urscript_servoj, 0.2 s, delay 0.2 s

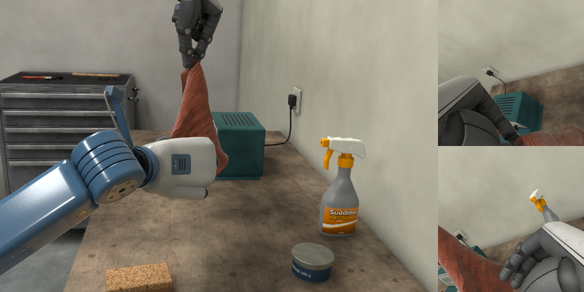R joints 19 16 -9 108 69 -65 37, 712 -29 186, -14 92 -35, 99 15 -1, 24, tips 22 44 177, 34 89 178, 9 89 178, -14 57 93, -30 55 84. L joints 123 18 -114 97 89 -101 112, 727 100 368, -11 15 -98, -70 -72 -2, 0, tips 21 -56 177, 23 -75 179, 9 -64 89, -14 -61 80, -31 -59 72. Torso joints 468. Camera 762 -856 469, 3 95 -30, 100 -2 4
servoj([0.3281, 0.2759, -0.1630, 1.8859, 1.1972, -1.1274, 0.6524]) # right
rq_move(210) # right
set_thumb([0.022, 0.044, 0.177]) # right
set_index([0.034, 0.089, 0.178]) # right
set_middle([0.009, 0.089, 0.178]) # right
set_ring([-0.014, 0.057, 0.093]) # right
set_little([-0.030, 0.055, 0.084]) # right
servoj([2.1456, 0.3222, -1.9818, 1.6968, 1.5504, -1.7617, 1.9486]) # left
rq_move(255) # left
set_thumb([0.021, -0.056, 0.177]) # left
set_index([0.023, -0.075, 0.179]) # left
set_middle([0.009, -0.064, 0.089]) # left
set_ring([-0.014, -0.061, 0.080]) # left
set_little([-0.031, -0.059, 0.072]) # left
set_torso([0.468])

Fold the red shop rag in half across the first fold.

servoj([0.3170, 0.2687, -0.1658, 1.8949, 1.1872, -1.1184, 0.6609]) # right
rq_move(209) # right
set_thumb([0.022, 0.043, 0.177]) # right
set_little([-0.030, 0.056, 0.084]) # right
servoj([2.1441, 0.3376, -1.9759, 1.6937, 1.5696, -1.7549, 2.0101]) # left
set_thumb([0.022, -0.074, 0.172]) # left
set_index([0.026, -0.056, 0.172]) # left
set_ring([-0.014, -0.062, 0.079]) # left
set_little([-0.030, -0.059, 0.072]) # left
